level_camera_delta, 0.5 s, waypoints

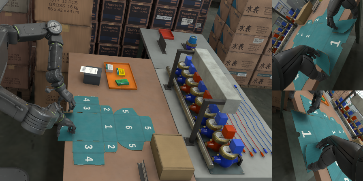R -178 1186 1275, -4 99 -9, 72 9 69, 58, tips 13 3 105, 18 70 106, 4 76 106, -11 76 102, -23 77 91. L -211 1157 1456, -11 99 9, -96 -13 25, 58, tips 13 -3 104, 22 -70 106, 3 -76 105, -11 -76 103, -23 -76 91. Base. Camera 2053, 10 55 83, 98 -18 0

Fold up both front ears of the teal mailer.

R504503502499500501514t500500500i500527494m500500500r500501500l500501500 L501482513500489499501t500500500i499496500r500500500l500499500 B500500500
